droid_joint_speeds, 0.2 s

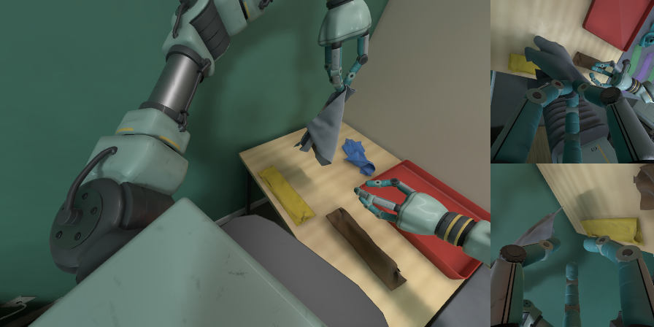R joints 90 54 -106 124 -116 19 68, 477 -63 185, 33 80 -50, -89 10 -44, 36, tips 0 -26 147, 22 13 147, -22 13 147. L joints 111 31 -80 75 -104 118 -47, 552 128 405, 5 -37 -93, 52 -78 34, 1, tips 0 8 148, 5 -4 148, -8 -5 149. Torso joints 360. Base. Camera 85 49 590, 49 41 -77, 64 -77 0

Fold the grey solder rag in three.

[0.00, 0.00, 0.00, 0.00, 0.00, 0.00, 0.00, 0.75, 0.000, 0.000, 0.000, 0.000, 0.000, 0.000, 0.000, 0.000, 0.000, 0.00, 0.00, 0.00, 0.00, 0.00, 0.00, 0.00, 0.97, 0.000, 0.000, 0.000, 0.000, 0.000, 0.000, 0.000, 0.000, 0.000, 0.000, 0.000, 0.000, 0.00]
